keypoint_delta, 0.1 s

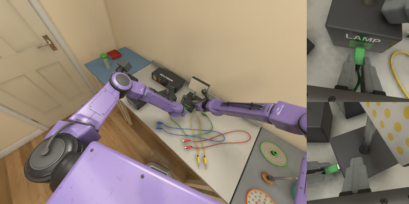R 295 617 441, -21 72 66, 87 -17 46, 0. L 224 678 416, 46 77 45, 70 -1 -72, 16. Base. Camera 711, 0 81 59, 100 0 0

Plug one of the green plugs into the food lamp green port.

R498509500500502498500502498 L511501512489500511511500489 B500500500
